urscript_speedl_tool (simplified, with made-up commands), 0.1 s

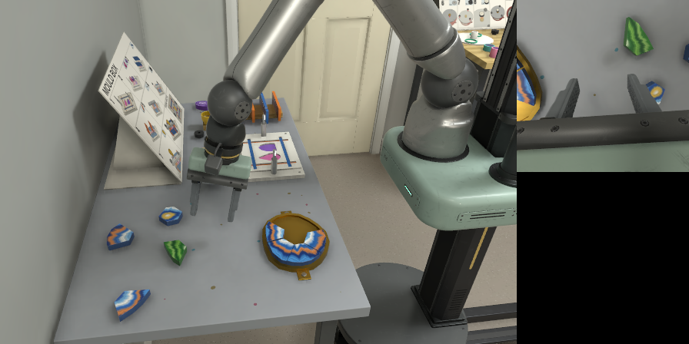R -89 541 648, -18 98 -13, -98 -17 5, 62. Camera 612, 0 57 82, 100 0 0

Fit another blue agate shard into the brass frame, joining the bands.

speedl(in_tool([0.014, 0.249, 0.046, 0.04, 0.21, 0.08]), a=5)
rq_move(111)
